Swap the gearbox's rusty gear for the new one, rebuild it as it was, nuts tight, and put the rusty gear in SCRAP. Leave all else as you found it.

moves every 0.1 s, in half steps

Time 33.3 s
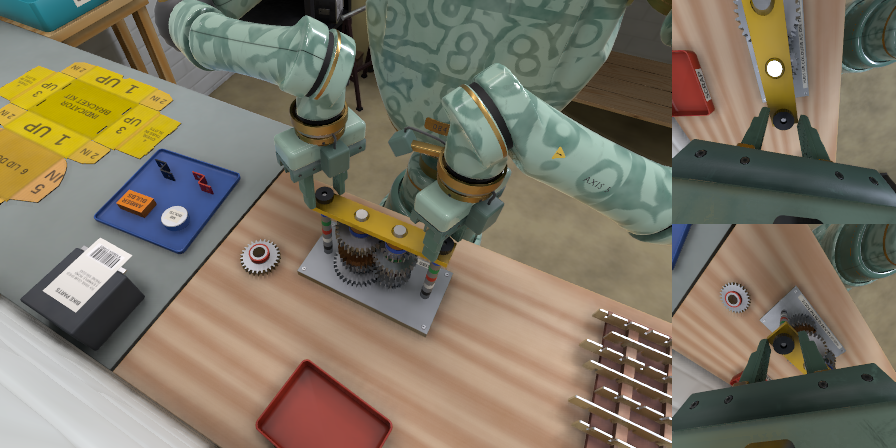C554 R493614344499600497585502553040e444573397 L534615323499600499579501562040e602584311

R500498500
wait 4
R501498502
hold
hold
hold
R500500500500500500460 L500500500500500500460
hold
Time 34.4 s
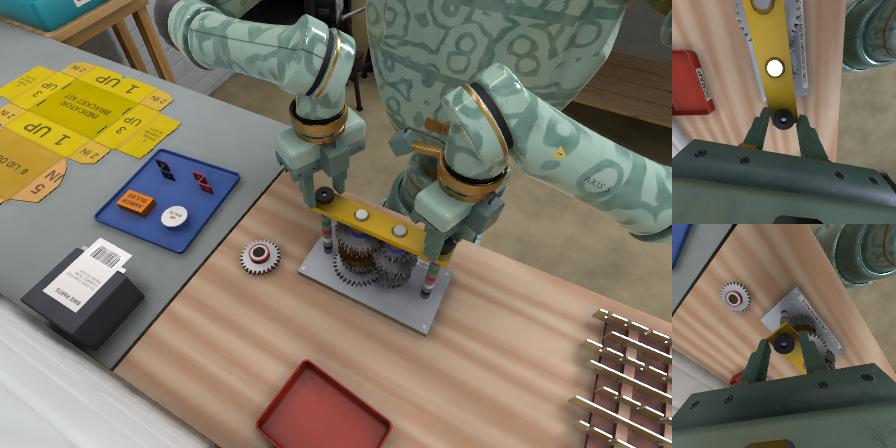C554 R493614344499600497584502553029e444573397 L534615322499600499578501562028e602584311

hold
hold
R502498501500476500500 L501500502500476500500
R502498501500432500500 L501500502500432500500
R502498501500398500500 L501500502500398500500e505470486
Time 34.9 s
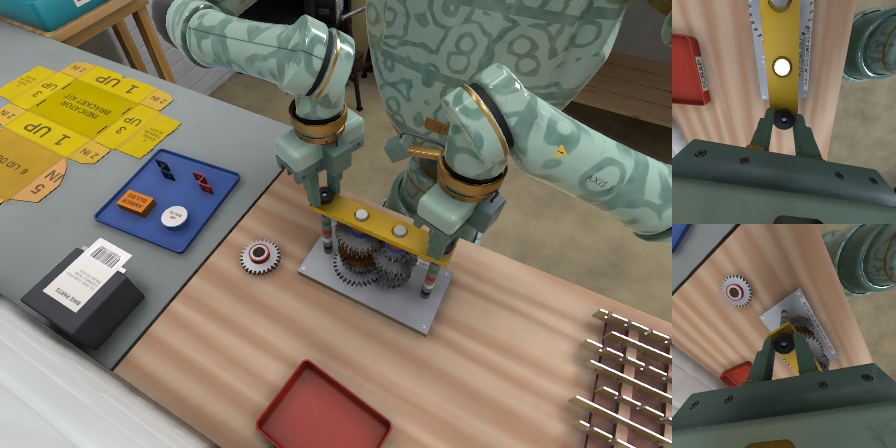C554 R493614344499600497571502570027e444571397 L534615322500600499563501578027e603582310

R502498501500386500500 L501498502500386500500
R502498501500384500500 L501498502500386500500
R502498501501384502500 L501498502500384500500e503468489
R503498503501384502500 L501498502501384502500
R503498503500384500500 L501498502501386502500
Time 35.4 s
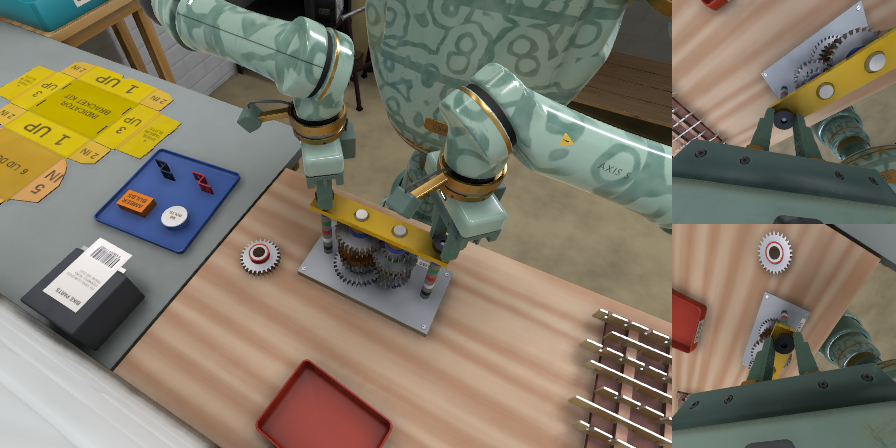C554 R493614344500600498477502597027e442562396 L534615323500600499465501594027e604573307

R503498503500384500500 L501498502501386502500
R503498503500384500500 L501498502501386502500
R501498504500384500500 L501498502501386502500e502472493
R501498504498384501500 L501498502501386502500
R502498506498384501500 L501498502501384502500
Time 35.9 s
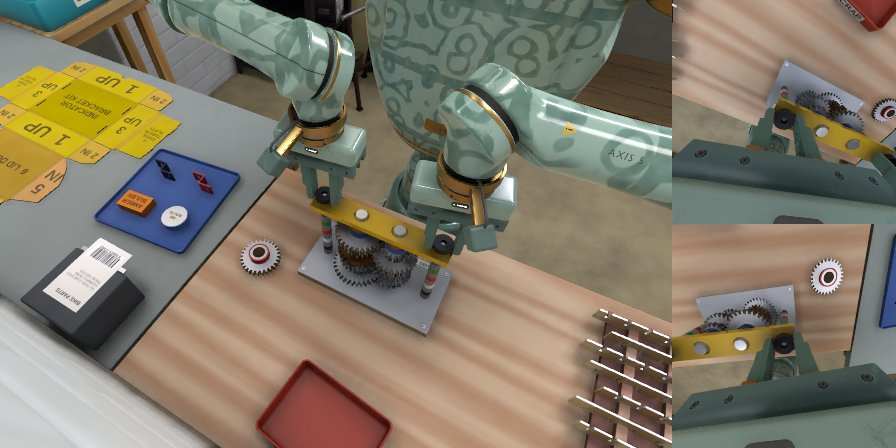C554 R493614344500600498404500529027e441554395 L534615323500600499402500518027e604564304

R502498506500386500500 L501498502501386502500
R502498506500386500500 L501498502500386500500
R500498506500384500500 L501498502498384501500e499474498
R499498504500382500500 L501498502499384502500
R499498504501384502500 L501498502499386502500
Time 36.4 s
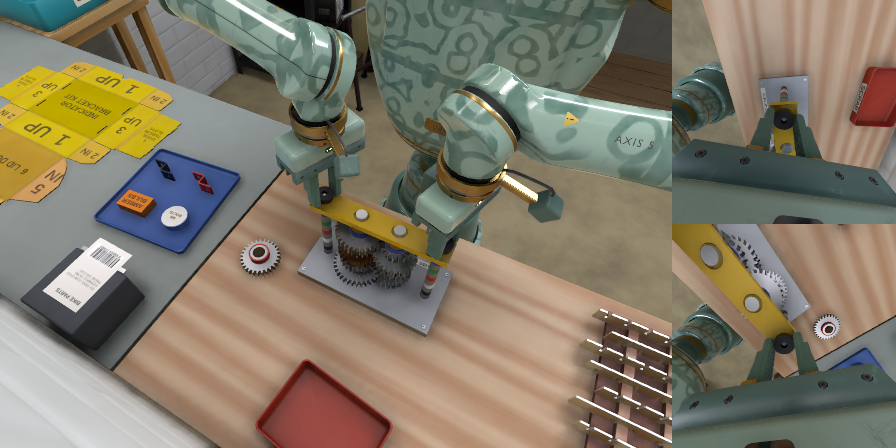C554 R494614344500600499426499433027e442547394 L534615323500600500434500425027e604556304

R499498504498384501500 L501498502498386501500
R499498504498384501500 L501498502498386501500
R499498504499386502500 L501498502498386501500
R499498504499386502500 L501498502498386501500
R499498502498384501500 L501498502500386500500
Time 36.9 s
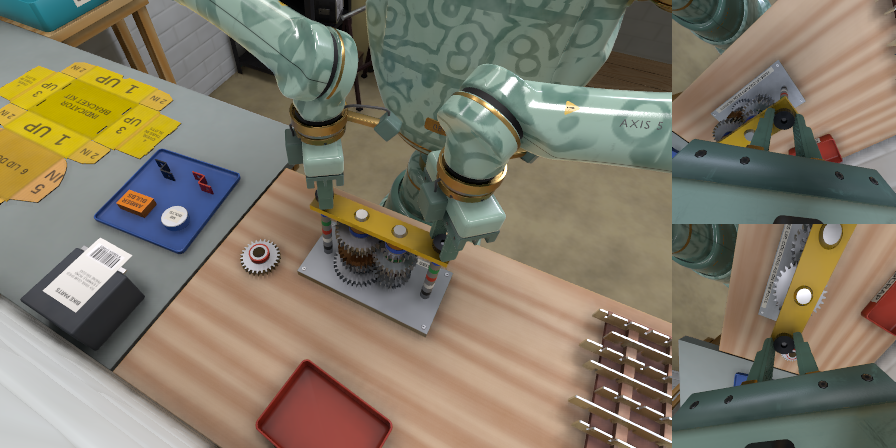C554 R494613344499600499520499402027e444541394 L534615322500600500531500405027e603548304

R499498502498384501500 L501498502500386500500e496476501
R499498502498384501500 L501498502500386500500
R499498502498384501500 L501498502500384500500
R499498502498384499500 L499498502500384500500
R499498502498384499500 L499498502500384500500
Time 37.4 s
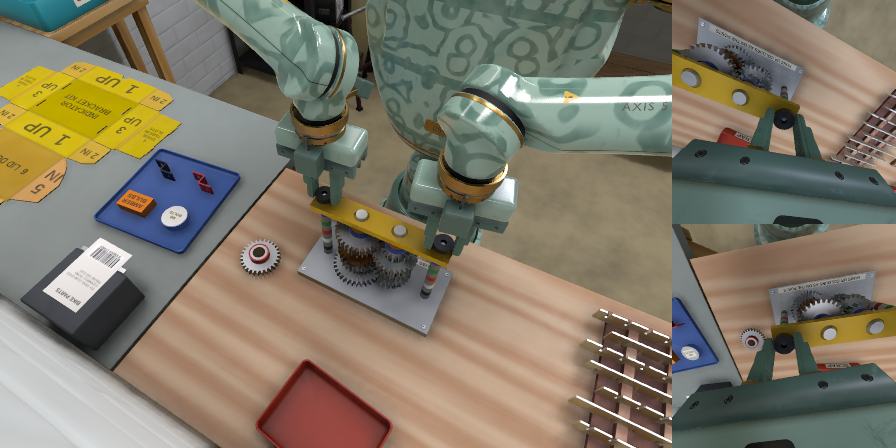C554 R494613344499600499595501468027e445536393 L534615322500600500598500479027e602540304

R501498502498410499500 L499498502500410500500
R501498502498454499500 L499498502500454500500
hold
hold
R501498502499512498513 L499498502500512500513
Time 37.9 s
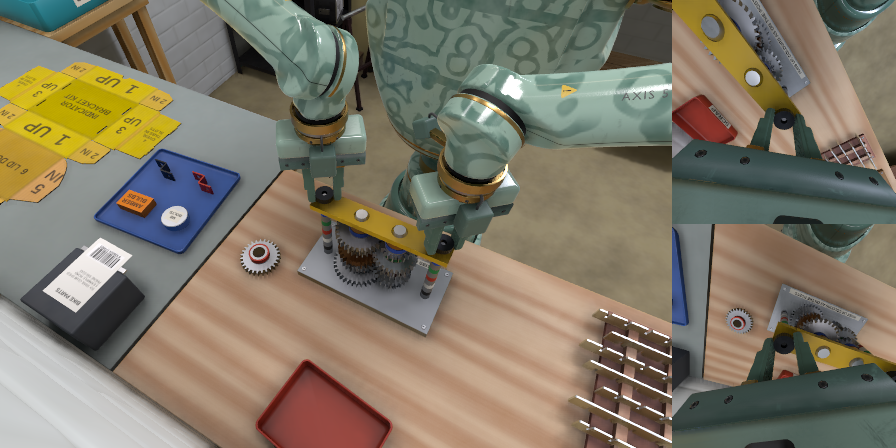C554 R494613344499600498600502508027e445534393 L534615322500600500598500520027e601536305

R501498502499528498500 L499498502500530500500
R500500500499562498500 L499498502500564500500
R500500500500594500500 L501498502500594500500
R500500500500610500500 L502500499500610500500
R501500502500612500500 L502500499500614500500
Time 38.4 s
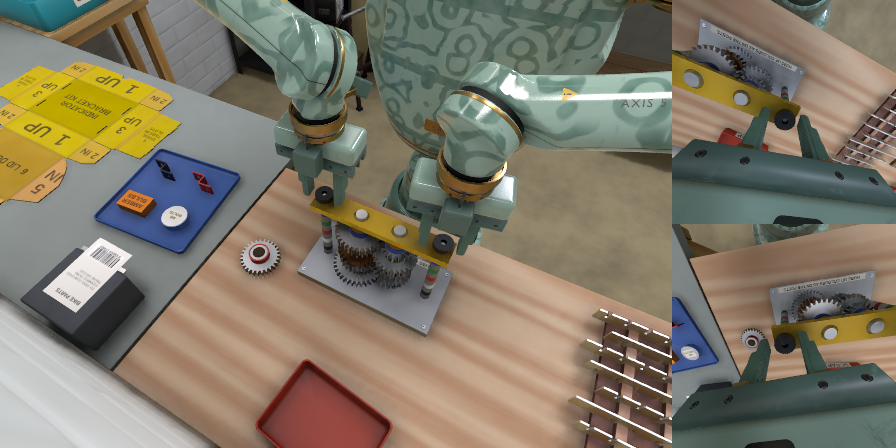C554 R493613344499600498586500449040e444537393 L534614323500600500591500459040e602541304

R501500502500612500500 L500500500498612501500
R501500502500612500500 L501500502498612501500
R500498500500612500500 L501500502499612498500e505536497
R502500499500612500500 L500500500499612498500
R501500502500614500500 L500500500500612500500
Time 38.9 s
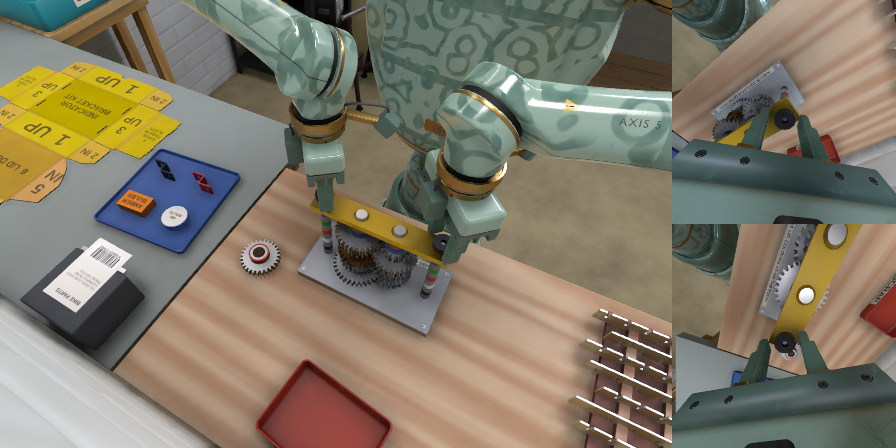C554 R494613344499600498503498400040e443541394 L534615323500600499513499401040e603550303

R501500502500614500500 L502500501500614500500
R501500502500612500500 L502500501500614500500
R502500499500612500500e495532503 L500498500500612500500
R500500500500614500500 L500500500498612501500
R501500502500614500500 L501500502498614501500
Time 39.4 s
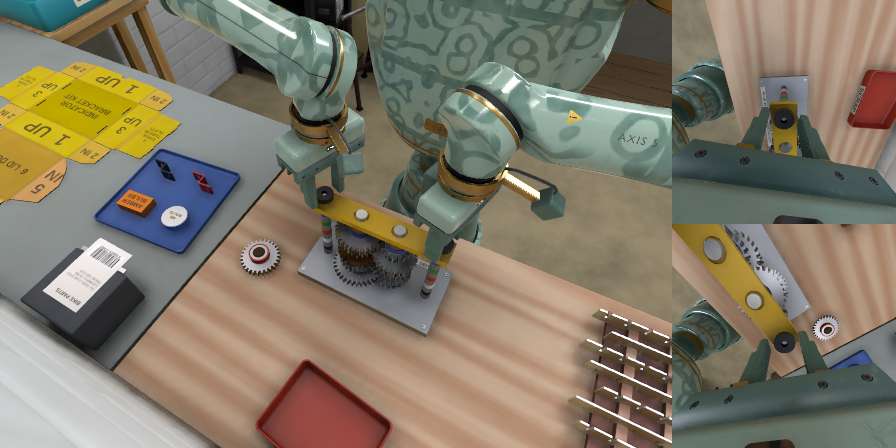C554 R494614344499600499416499446040e442548395 L534614323499600500422499437040e605557304

R501500502500612500500 L501500502499612498500e499534504
R502500501500612500500 L500498500499612498500
R500500500500612500500 L500500500500612500500
R500500500500612500500 L500500500500614500500
R500498500500612500500 L501500502498614501500
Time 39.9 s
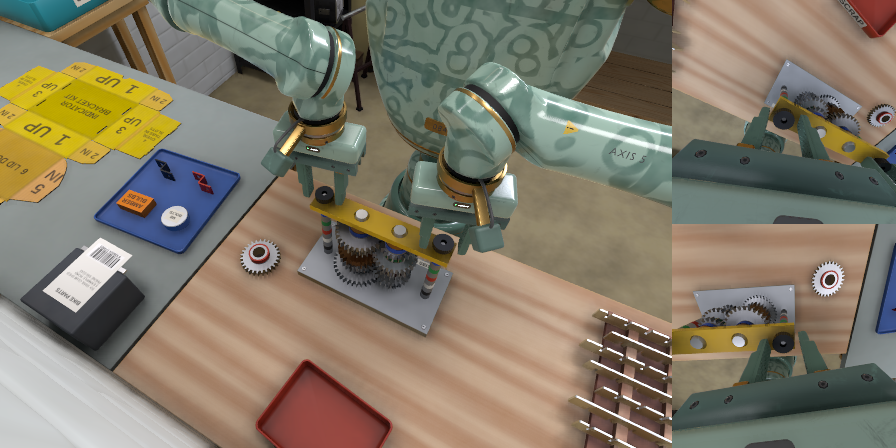C554 R493614344500600498410501543040e441555396 L534615323500600500405500533040e604565305

R502500501500614500500 L501500502498614501500
R502500501500612500500 L501500502500612500500e498538509
R501500502500612500500 L500500500500612500500
R500500500500612500500 L500500500500612500500
R500500500502612499500 L501498502500612500500
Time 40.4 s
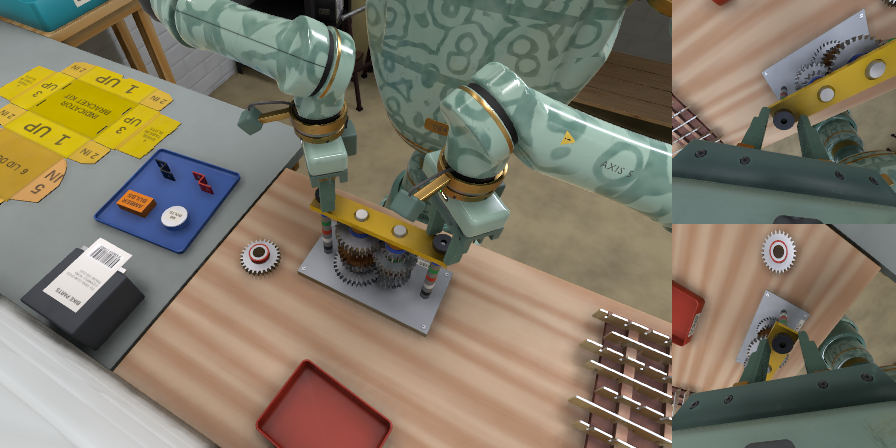C554 R494614344500600497489502599040e442563396 L534615323499600499478500598040e604574307

R501500502502612499500 L501498502500612500500e493536512
R501500502500614500500 L502500499500614500500
R501500502500614500500 L500502500499614498500
R502498499500606500500 L501500502498606499500
R500500500500566500500 L501500502498566501500
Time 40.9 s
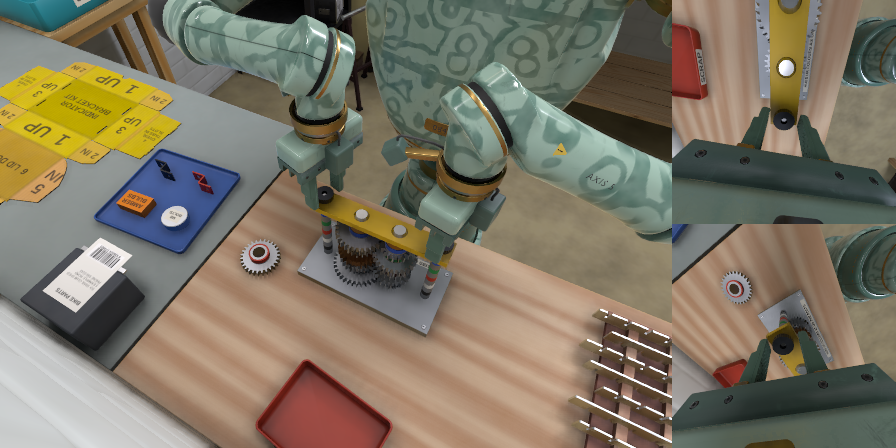C554 R494614344499600498578502562040e444571397 L534615323500600499571501571040e602582310

R501500502500526500500 L501498502500526500500
L500498500
hold
R500498500500498500460 L500500500500498500460
hold
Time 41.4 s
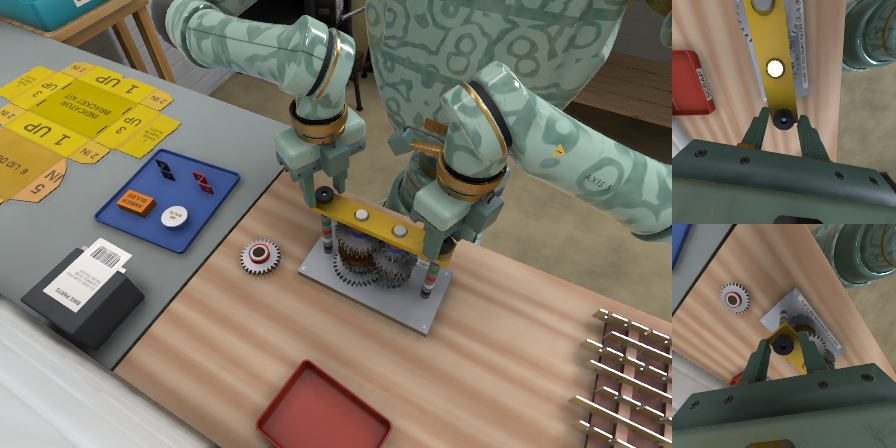C554 R494614344499600498585502553032e444572397 L534615323500600499578501562038e602583310

hold
hold
R502500501500492500500 L501500502500494500500
R502498501500454500500 L501500502500454500500e503494497
R502498501500412500500e496482499 L501498502501412502500
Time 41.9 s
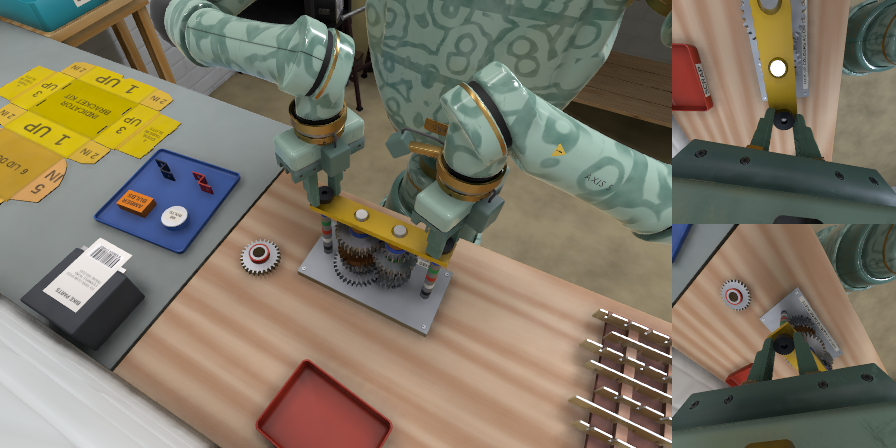C554 R493614344499600498577502563027e443571397 L534615323500600499570501572027e602582310

R502498501500390500500 L501498502501390502500
R503498503500384500500 L501498502500386500500
R503498503500384500500 L501498502500386500500
R503498503500382500500 L501498502501384502500e506470490
R503498503500384500500 L501498502500384500500
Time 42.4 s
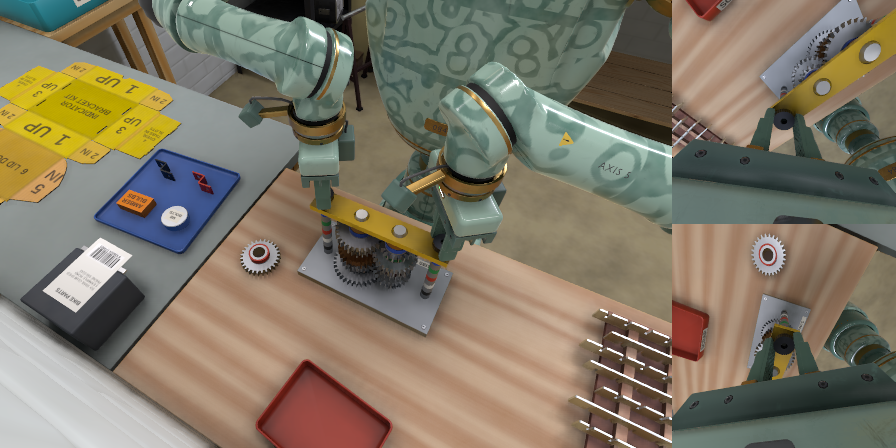C554 R493614344500600498487502599027e442563396 L534615323500600499475500597027e604573307

R503498505498384501500 L501498502500386500500
R503498505498384501500 L501498502501386502500
R503498505500384500500 L501498502500386500500e502472493
R503498505500382500500 L501498502500384500500
R503498505500382500500 L501498502498384501500
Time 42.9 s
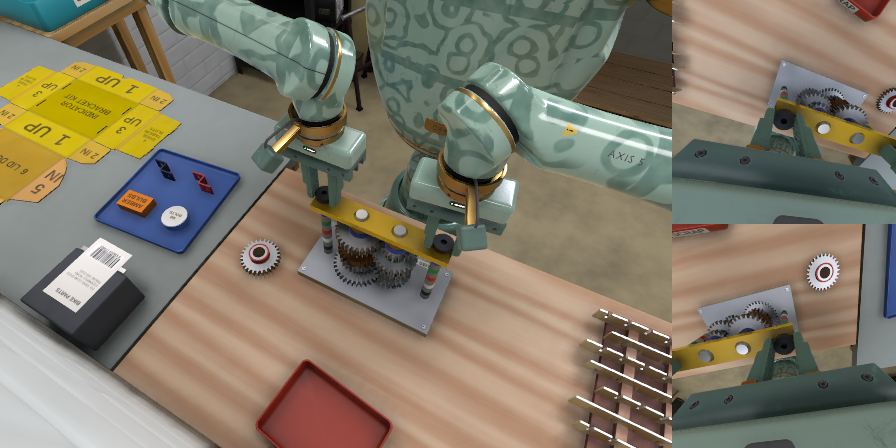C554 R493614344499600498408500540027e442555395 L534614322500600500404500528027e604565305

R502498508500384500500 L501498502498386501500
R502498508500384500500 L501498502501386502500
R502498508500384500500 L501498502500386500500
R502498508500384500500 L501498502498386501500e499476498
R500498506500382500500 L499498502498384501500
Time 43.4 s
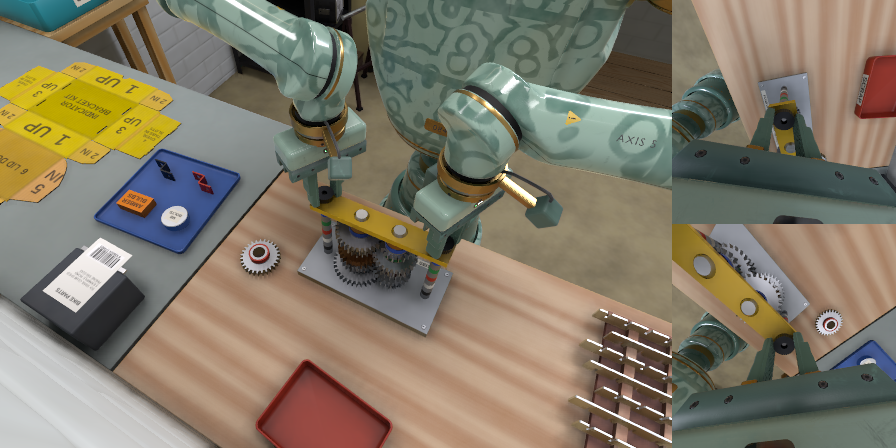C554 R494614344499600498419499441027e442548394 L534614322500600500427500432027e604556304

R500498506500384500500 L499498502500386500500
R500498506500384500500 L499498502498386501500
R500498506500384500500 L499498502498384501500
R500498506498384501500 L499498502500384500500
R499498504498384501500 L499498502500386500500
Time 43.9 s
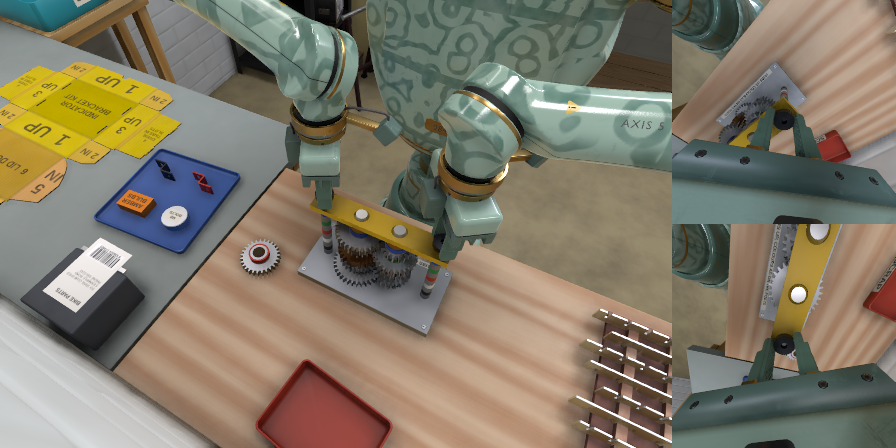C554 R494613344499600499509499400027e443541394 L535614323500600500521500402027e603548303

R499498504498382501500 L499498502498384501500
R499498504498384501500 L499498502498386501500e495472503
R499498504498384501500 L499498502500386500500
R499498502498384501500 L499498502500384500500
R499498502498384501500 L499498502500384500500
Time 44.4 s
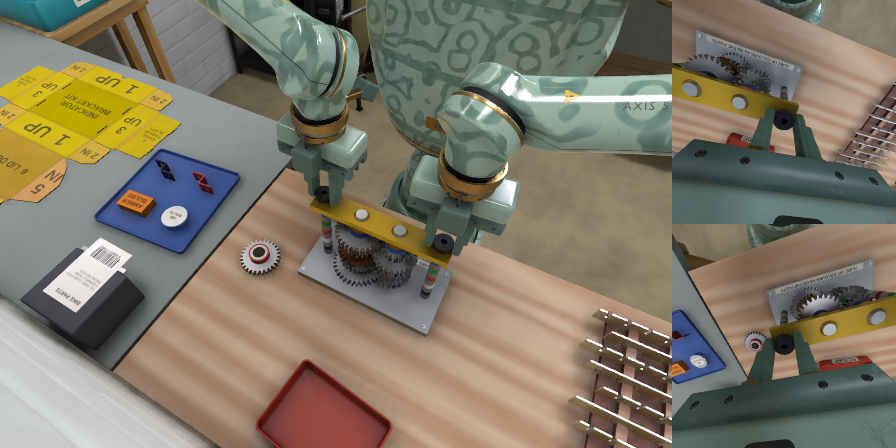C554 R494613344499600498590500457027e445536393 L534614323500600500595500468027e602540304

R501498502500390500500 L499498502500392500500
R501498502500430500500 L499498502500432500500
L499498502500474500500
R501498502499496498500
hold
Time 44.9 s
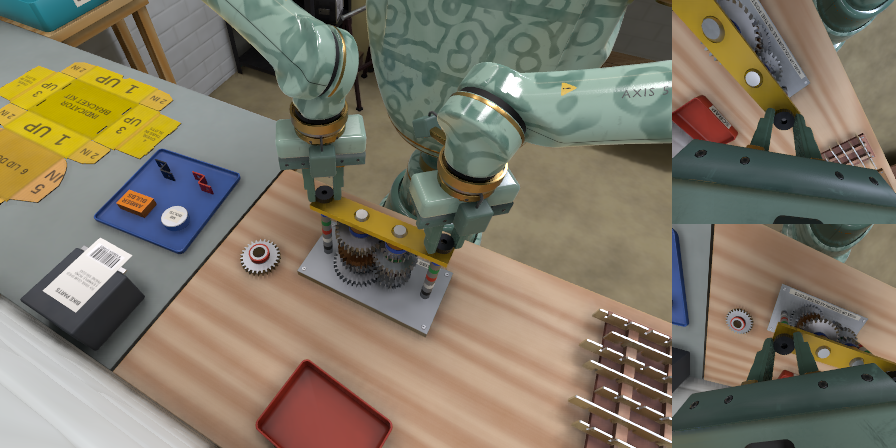C554 R494613344499600498600501508027e446533393 L534614323500600500598500519027e601535305

hold
R501498502500512500514 L501498502500512500514
R501498502500528500500 L501498502500528500500
R501498502499562498500 L501498502500562500500
R501500502499592498500 L500500500500594500500
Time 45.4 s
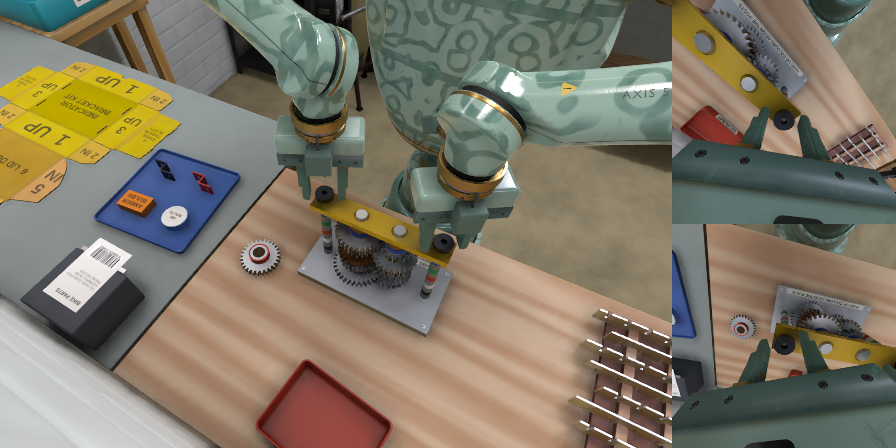C554 R494613344499600498599501486041e445534393 L534614323500600500600500498041e601537305

R500500500500608500500 L500500500500610500500
R500500500500612500500 L500500500498614501500e509538494
R502500499500614500500 L502500499498614501500
R501500502500614500500 L502500501499614498500
R500496500500612500500 L500498500499612498500
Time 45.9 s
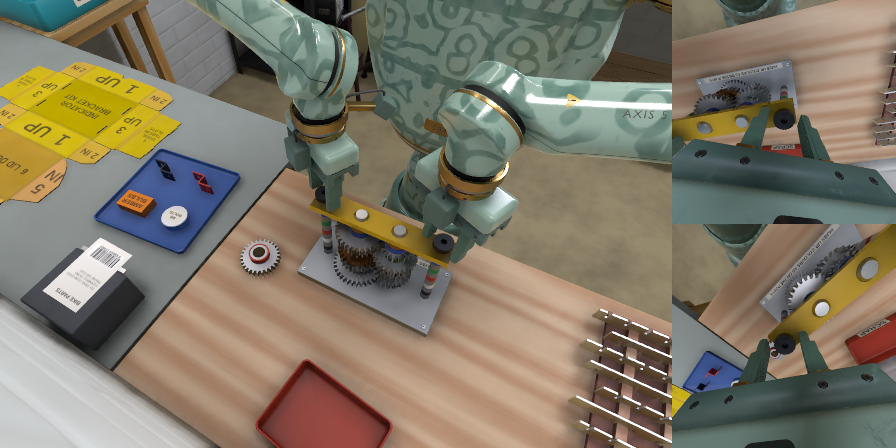C554 R494613344499600498542499409041e444539394 L534614323500600499551500414041e603546304

R501500502500614500500 L501500502500612500500
R501500502500614500500 L501500502500612500500
R502500501500612500500 L500500500500614500500
R500500500500612500500 L500500500500614500500
R500500500500614500500 L501500502500612500500e502536501
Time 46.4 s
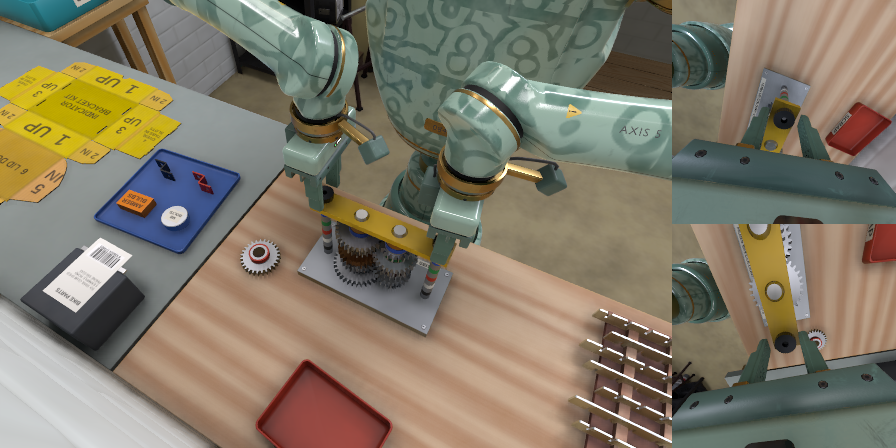C554 R494613344499600499444498417041e443544394 L534614323500600500453500411041e604553303

R500500500500612500500e493532506 L501500502498612501500
R502500501500612500500 L500500500498612501500
R501500502500612500500 L500500500498614501500
R501500502500612500500 L501500502499614498500
R500498500500614500500 L501500502499614498500
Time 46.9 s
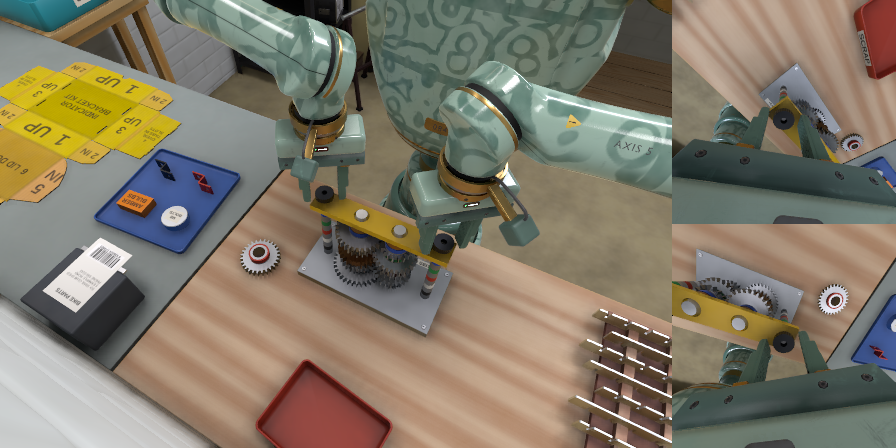C554 R494613344500600499400500504041e441552395 L534614323500600499400500493041e604562304

R500498500500612500500 L500500500500612500500e500536506
R501500502500612500500 L502500499500612500500
R502500501500612500500 L502500501500612500500
R502500499500614500500 L501500502498612501500
R500500500500614500500 L501500502500612500500
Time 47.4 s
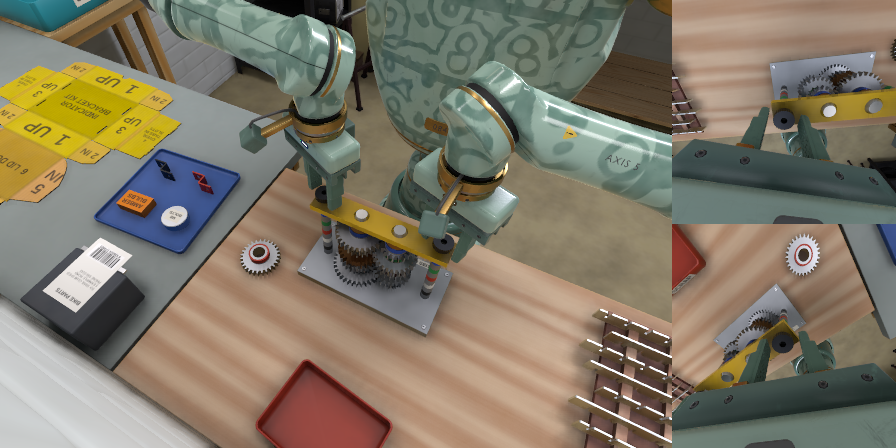C554 R494613344500600498451502587041e441559396 L534614323500600499441500581041e604570306

R501500502500612500500 L500500500500614500500e495538512
R501498502500612500500 L500500500500614500500
R502498499500612500500 L501500502500614500500
R502500499500612500500 L501500502500612500500
R500500500502614499500 L500500500498612501500e491536515
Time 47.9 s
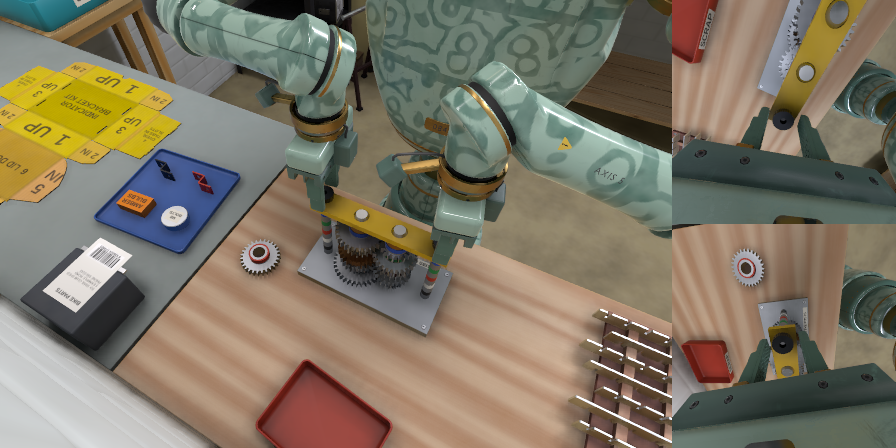C554 R494613344499600497548503588041e443567396 L534614323500600500538500592041e603579309

R501500502500606500500 L500500500498604501500
R501500502500566500500 L501500502500568500500
R501498502500526500500
R500498500
hold
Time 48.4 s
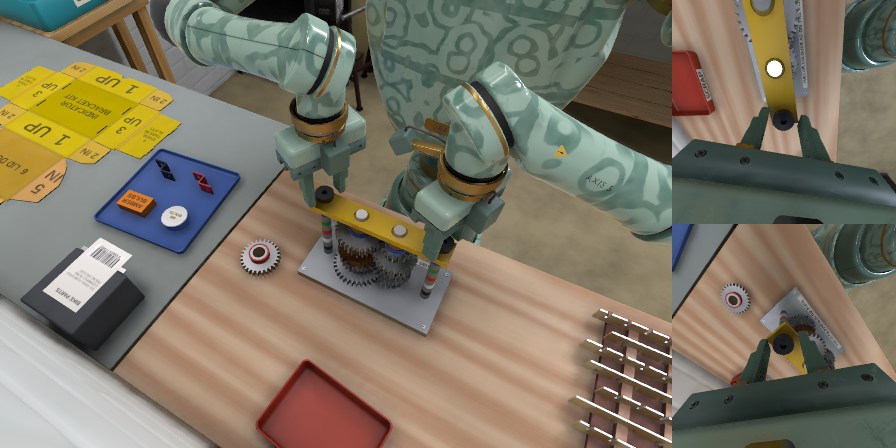C554 R494613344499600498585502553041e444571397 L534615323499600500578501562041e602583311

R500500500500498500460 L500498500500500500460
hold
hold
hold
R502500501500492500500 L501500502500492500500
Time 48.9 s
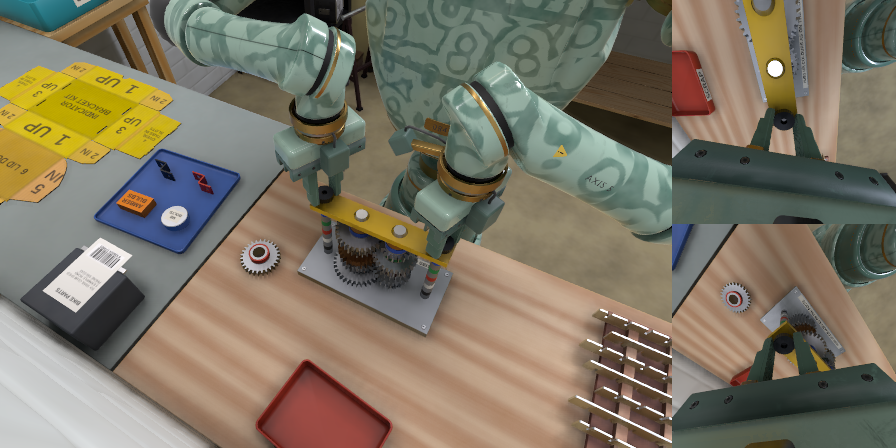C554 R493613344499600498585502553027e444571397 L534614323499600500578501562027e602583310

R502500501500454500500 L501500502500454500500
R502500501500412500500 L501500502500412500500e505476488
R503500503500388500500 L501500502500388500500
R503500503500384500500 L501500502500384500500
R503500503500384500500 L501500502500386500500e505468488
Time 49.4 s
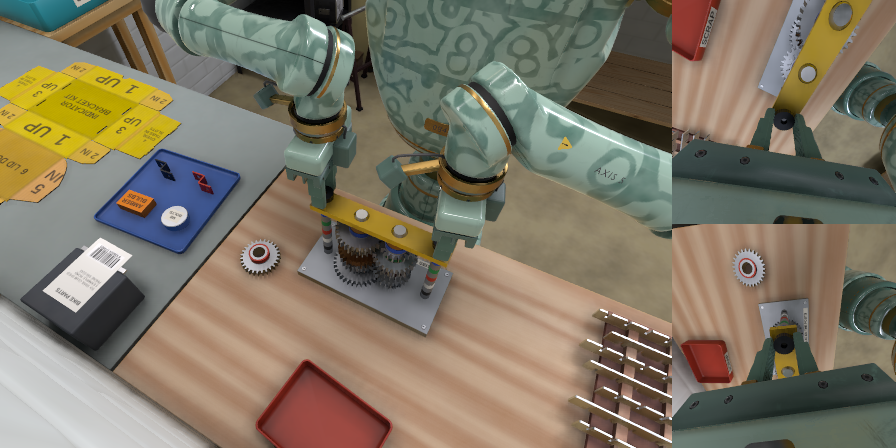C554 R493613344499600498529502596027e442565396 L534614323499600499516501599027e603576308

R503500503500384500500 L501500502500386500500
R503500503500382500500 L501500502500384500500
R503500505500384500500 L501500502500386500500
R503500505500384500500 L501500502500386500500e502472493
R503500505500384500500 L501500502500386500500
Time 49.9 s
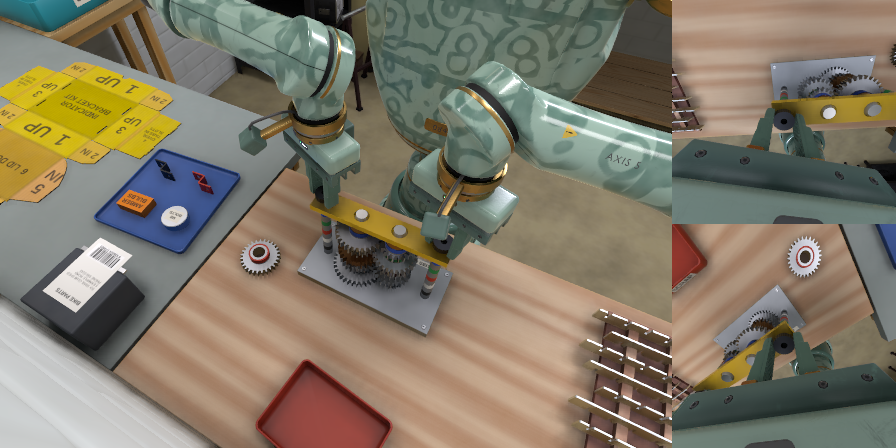C554 R493613344499600498433501574027e441556395 L534614322500600499424500565027e604568305

R503500505500382500500 L501498502500384500500
R502500506500382500500 L501498502501384502500
R502500506500384500500 L501498502501386502500
R502500506500384500500 L501498502500386500500e499472496
R502500506500384500500 L501498502500386500500
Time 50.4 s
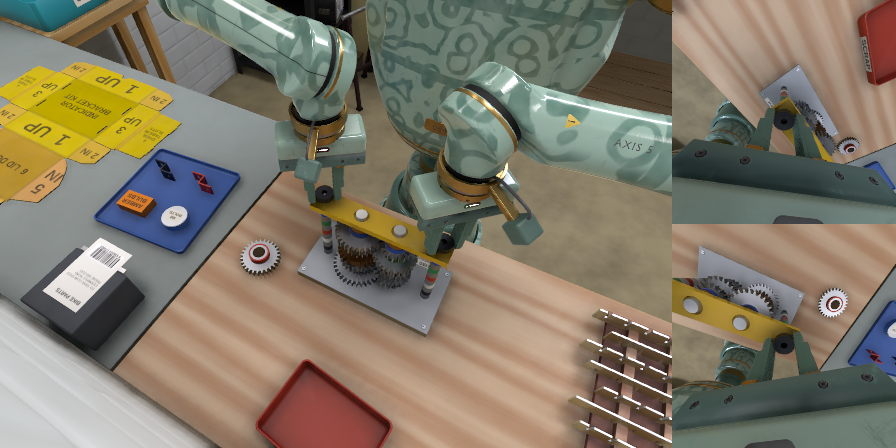C554 R494613344499600498402499479027e442549395 L534614322500600499406500467027e604559304

R502500506500384500500 L501498502501386502500
R500500506500384500500 L499498502498386501500
R500500506500384500500 L499498502498386501500
R500500506500384500500 L499498502501384502500e500476500
R500500506500384500500 L499498502500384500500
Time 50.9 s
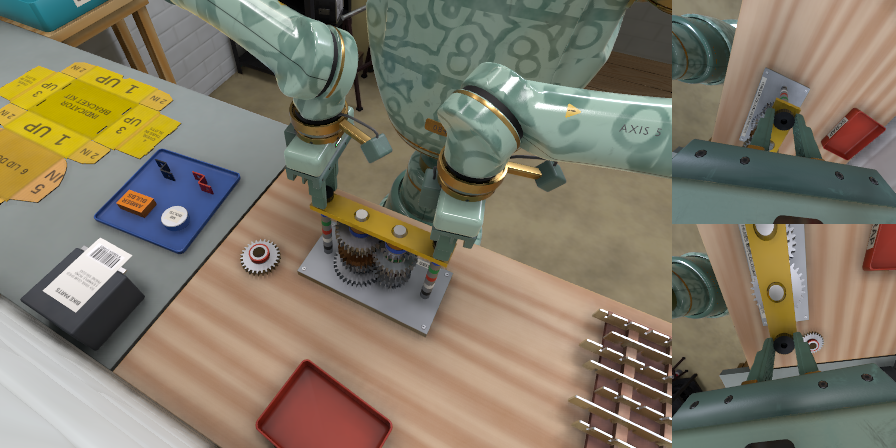C554 R494613344499600499468498405027e443543394 L534614322500600500480500402027e604551303

R499500504498384501500 L499498502498384501500
R499498504498382501500 L499498502499384502500
R499498504498384501500 L499496502498386501500
R499496504498384501500 L499494502500386500500
R499494504498384501500 L499494502500386500500
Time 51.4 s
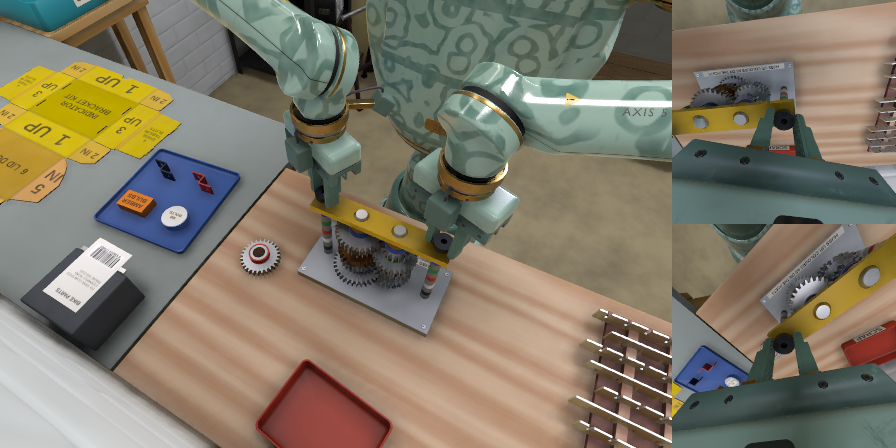C554 R494613344499600499565500424027e444537393 L534614323500600500574500433027e602543304

R499492504498382501500 L499492502500386500500e495466505
R501490504498382499500e503482503 L499490502500384500500e495468505
R501488504499392498500e501488504 L499488502498392501500
R501488504499430498500e499492504 L499488502498430501500
R501488504499472498500
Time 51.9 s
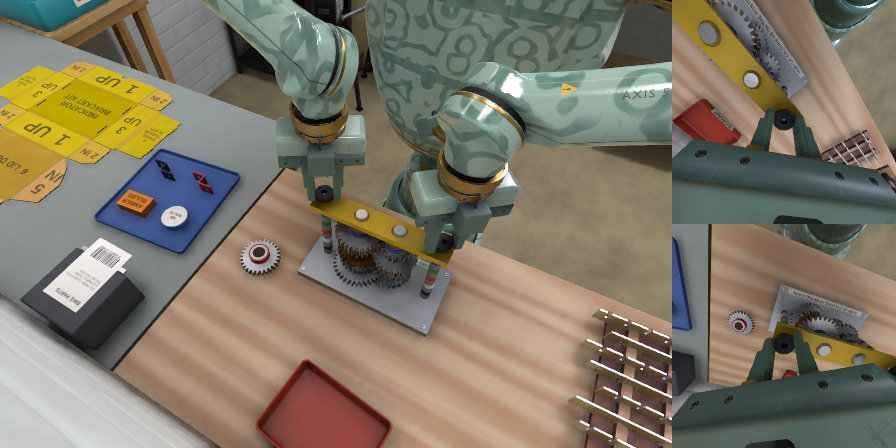C554 R494613344499600498600501505027e445534393 L534614323500600500598500517027e601536305

L499488502500496500500
hold
hold
R501488504499510498514 L499488502498512501514
R501488504499528498500 L499488502498528501500
